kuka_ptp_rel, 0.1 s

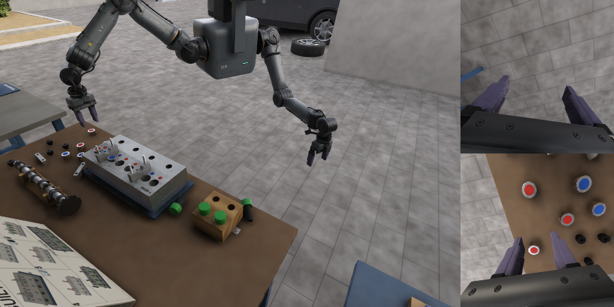R joints 7 136 -76 94 -22 42 -121, 106 -761 968, 0 0 -100, 43 -90 0, 47. L joints 34 -4 -5 64 0 -98 6, 615 183 732, 0 0 -100, 0 100 0, 94. Torso joints 342. Base. Camera 1232 -703 1526, -68 40 -61, 50 86 1

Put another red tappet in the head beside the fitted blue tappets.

R: PTP_REL {A1 1.25, A2 -0.90, A3 -3.12, A4 -0.33, A5 1.36, A6 -0.80, A7 -1.24}
